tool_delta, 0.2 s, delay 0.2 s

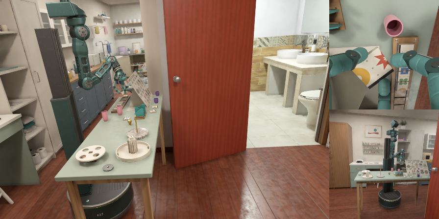R -370 414 1610, -6 100 1, -84 -6 54, 42, tips 0 -34 152, 17 10 148, -30 17 152. Base. Camera 601, -3 34 94, 100 7 0

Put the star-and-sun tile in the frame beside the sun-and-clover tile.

R419582537482462542485t500509497i499500499m512493496 B500500500
